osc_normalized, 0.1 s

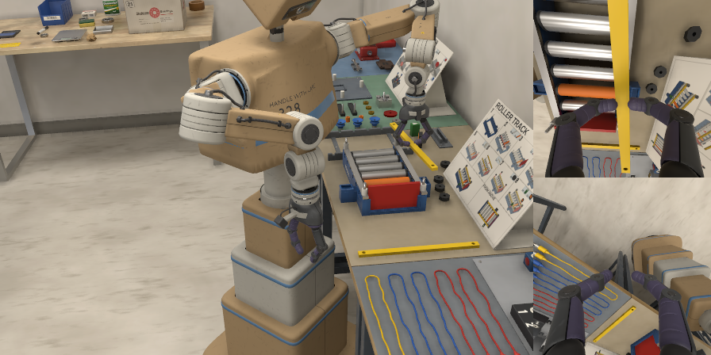R 341 -327 186, 0 0 -100, -98 18 0, 27, tips 0 -22 146, 0 21 147. L 266 339 151, 1 -2 -100, 65 76 -1, 12, tips 0 15 130, 0 -13 130. Base. Camera 964 -1164 995, -57 65 -50, 77 63 -5

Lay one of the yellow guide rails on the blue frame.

[0.000, 0.000, 0.000, 0.000, 0.000, 0.000, 0.57, 0.000, 0.000, 0.000, 0.000, 0.000, 0.000, -0.021, 0.031, -0.050, -0.002, 0.004, -0.050, 1.00, 0.000, 0.000, 0.000, 0.000, 0.000, 0.000, 0.000, 0.000, 0.000]
